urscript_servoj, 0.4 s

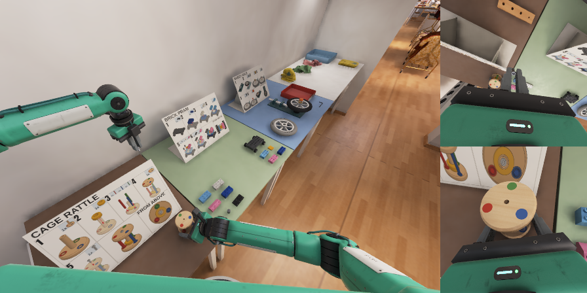R joints 30 15 -86 91 -160 29 -166, 397 175 818, 24 75 -62, 95 -30 0, 75. L joints 90 61 -94 102 89 -87 -74, 577 367 1136, 1 0 -100, 91 -42 0, 10. Torso joints 807. Base. Camera 136 7 1600, 70 4 -71, 6 -100 0
servoj([0.5282, 0.2644, -1.5032, 1.5894, -2.7902, 0.5014, -2.8964]) # right
rq_move(81) # right
servoj([1.5794, 1.0701, -1.6348, 1.7861, 1.5521, -1.5110, -1.2846]) # left
rq_move(233) # left
set_torso([0.807])
set_base([0.000, 0.000, 0.0000])

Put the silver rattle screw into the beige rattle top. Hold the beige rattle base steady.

servoj([0.5262, 0.2624, -1.5040, 1.5812, -2.7918, 0.4952, -2.8978]) # right
rq_move(104) # right
servoj([1.5326, 1.0580, -1.6616, 2.0325, 1.4961, -1.4660, -1.0224]) # left
rq_move(254) # left
set_torso([0.810])
set_base([0.000, 0.000, 0.0001])
